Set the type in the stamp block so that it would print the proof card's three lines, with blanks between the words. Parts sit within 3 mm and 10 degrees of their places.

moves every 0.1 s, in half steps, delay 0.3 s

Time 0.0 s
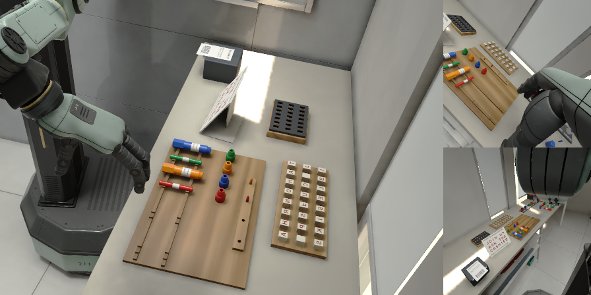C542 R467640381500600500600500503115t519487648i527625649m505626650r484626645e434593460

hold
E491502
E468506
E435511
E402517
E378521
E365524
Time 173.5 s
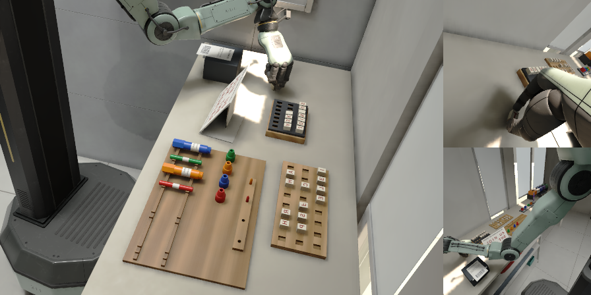C542 R570693547500600500544500410007t520539649i521577651m508553590r487548580e475646536

Rt501514496i502487496
Rm500500496r500500496
Rm500500496r500500497
Rm500500496r500500497
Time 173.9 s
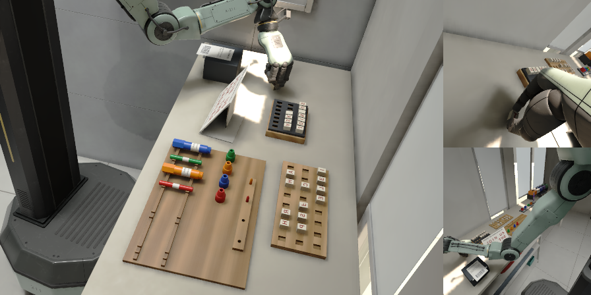C542 R570693547500600500544500410005t520540649i521574650m508552588r487548579e475646535

Rm500500496r500500497
R500498500m500500496r500501497
R498486501
R500470500m500500496r500501497
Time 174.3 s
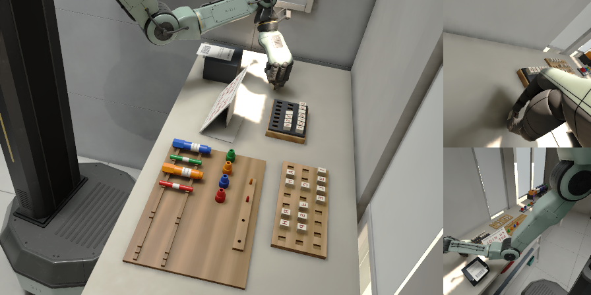C542 R570693547500600500544500410004t519540648i521574650m508552582r487549574e475646535

R500462500
R500458496500498500500t502513496m500501497r500501497
R504456480499488498500
R508458461497476499500
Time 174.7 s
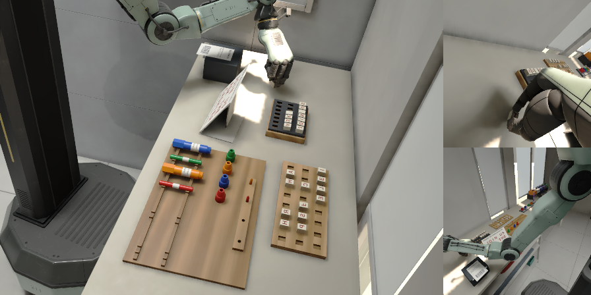C542 R570689547500600500544500410004t519540648i521574650m508553578r487550570e476646536

R510474433497460499500m500501500r500501499
R515492411499446498500
R517500399498442496500
R518500398497440495500
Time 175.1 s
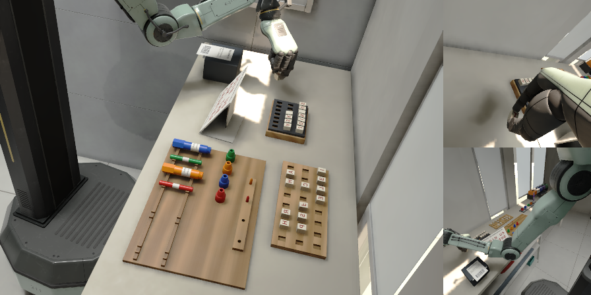C542 R571680541501600499556499417004t520540648i521574650m508553576r487551568e473649530

R518500403497442495500
R516502413498448496500
R511510435498460496500
R507514459498476496500
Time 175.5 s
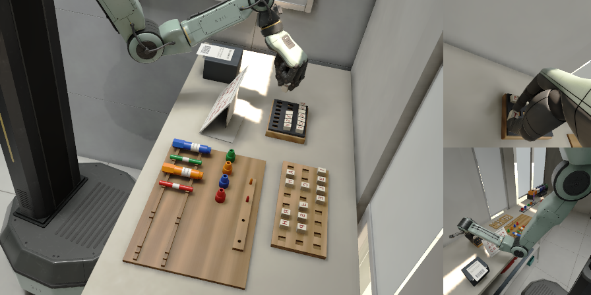C542 R574679522503600499583497445005t520541648i521574650m508554576r487551567e467654520

R502510481499490498500
R500504496
hold
R500500500500500500500
